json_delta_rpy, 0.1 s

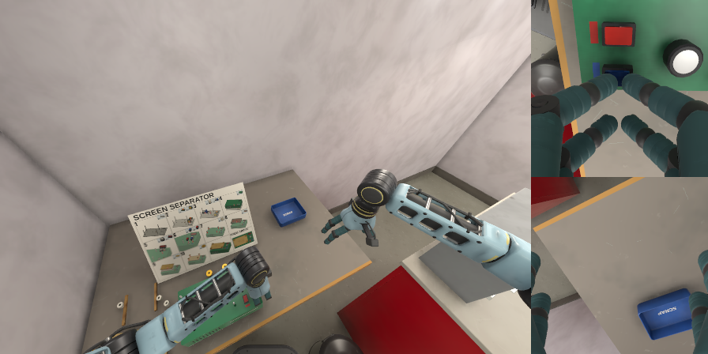R 418 -259 267, 0 0 -100, 0 100 0, 112, tips 19 -66 131, 19 66 131, -19 66 131, -19 -66 131. L 311 21 102, 2 -5 -100, 91 41 0, 2, tips 19 9 131, 19 -9 131, -19 -9 131, -19 9 131. Base. Head 0 43. Camera 136 -2 785, 73 0 -68, 0 -100 0

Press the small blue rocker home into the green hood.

{"left": {"position": {"x": -0.6, "y": -0.2, "z": -2.6}}}
